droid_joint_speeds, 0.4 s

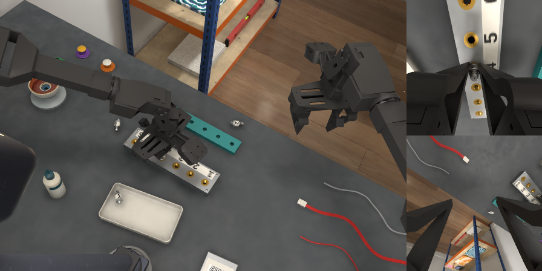R joints 36 7 82 3 90 1, 375 -228 216, -3 5 -100, -58 81 6, 66. L joints 63 27 89 -1 65 -43, 272 64 35, 1 1 -100, 96 -27 0, 14. Camera -163 -172 882, 52 17 -84, 41 -91 8

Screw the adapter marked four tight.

[0.00, 0.00, 0.00, 0.00, 0.00, 0.00, 0.00, 0.00, 0.00, 0.00, -0.01, -0.01, -1.90, 0.84]
